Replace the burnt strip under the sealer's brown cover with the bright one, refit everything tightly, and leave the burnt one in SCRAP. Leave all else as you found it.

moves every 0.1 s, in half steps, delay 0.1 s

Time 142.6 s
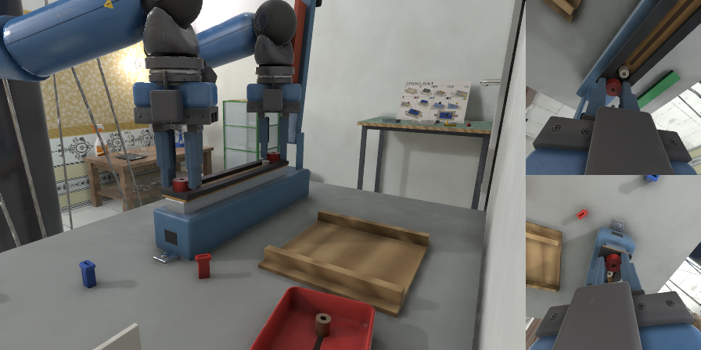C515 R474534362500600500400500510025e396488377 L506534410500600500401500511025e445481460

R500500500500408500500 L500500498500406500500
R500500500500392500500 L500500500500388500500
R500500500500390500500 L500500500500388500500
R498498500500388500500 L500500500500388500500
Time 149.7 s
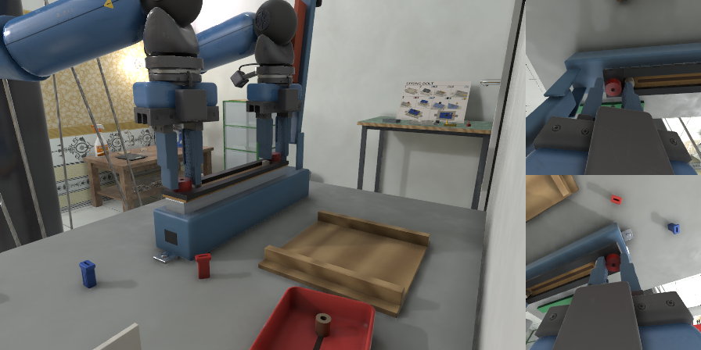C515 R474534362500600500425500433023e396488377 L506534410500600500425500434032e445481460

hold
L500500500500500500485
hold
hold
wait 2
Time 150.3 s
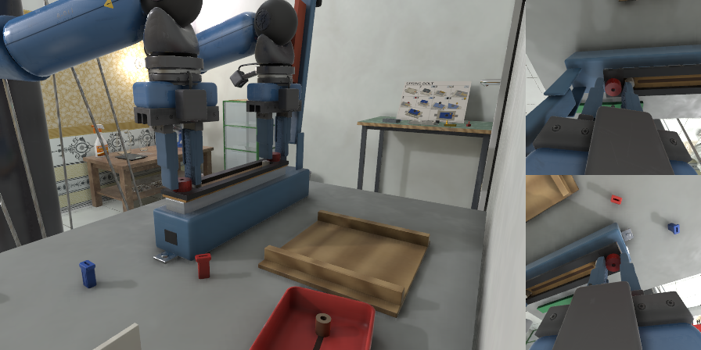C515 R474534362500600500425500433023e396488377 L506534409500600500425500433026e445481460

hold
hold
R500500500500520500500 L500500500500522500490
R500500500500554500500 L500500500500554500500
R500500500500574500500 L500500500500574500500
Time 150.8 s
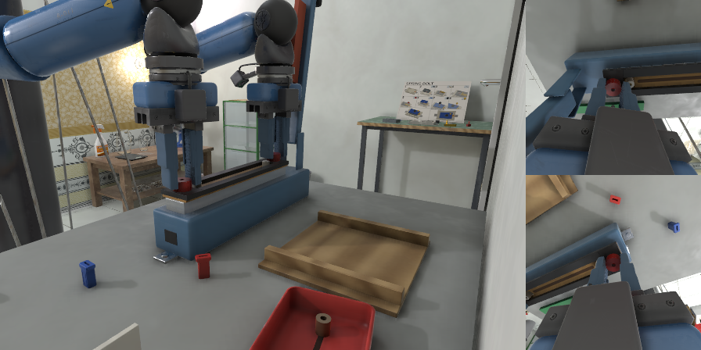C515 R474534362500600500421500438023e396488377 L506534409500600500421500438025e445481460

R500500500500578500500 L500500500500580500500
R500500500500578500500 L500500500500578500500
R500500500500580500500 L500500500500580500500
R500500500500560500490 L500500500500562500500
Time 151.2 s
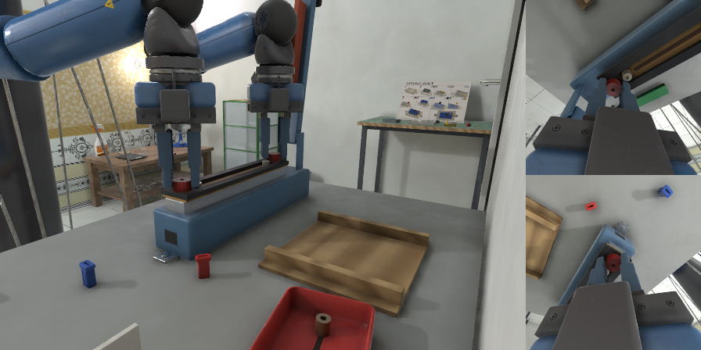C515 R474534362500600500400500490025e396488377 L506534409500600500400500490024e445481460

R500500500500528500490 L500500500500528500500
R500500500500508500490
hold
hold
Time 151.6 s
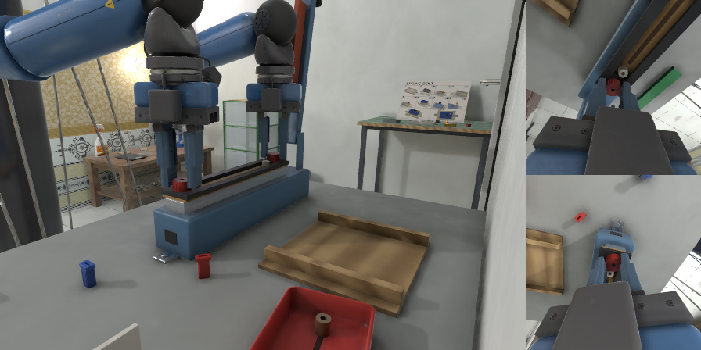C515 R474534362500600500402500517025e396488377 L506534409500600500401500517025e445481460

hold
hold
hold
R500500500500502500525 L500498500500502500525
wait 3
L500500500
hold
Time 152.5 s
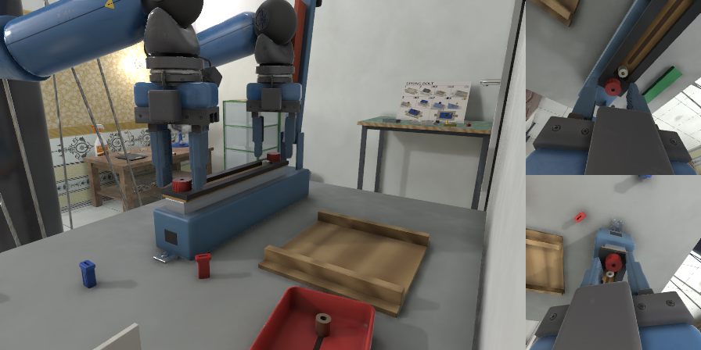C515 R474534362500600500402500518046e396488377 L506534409500600500402500518050e445481460

R500494500 L500498498
R500480500 L494486493
R496466501500496500500 L489474488500498500500
R487464507500484500500 L482466492500490500500
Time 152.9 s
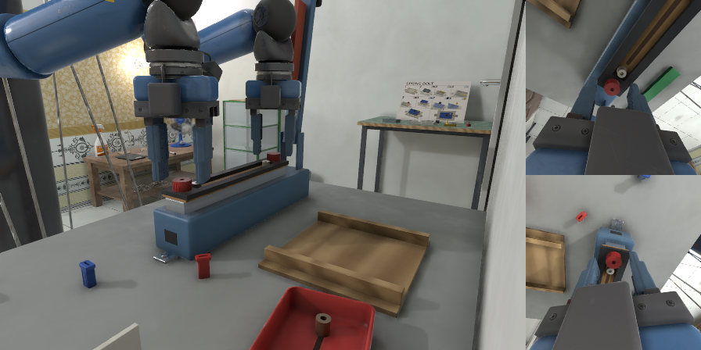C515 R474531362500600500402500518050e397488377 L505532408500600500402500518050e445481460

R473468515500466500500 L471462501500474500500
R450478524500442500500 L453472517500448500500
R432488533500422500500 L436486532500424500500
R421490539500408500500 L422490543500406500500
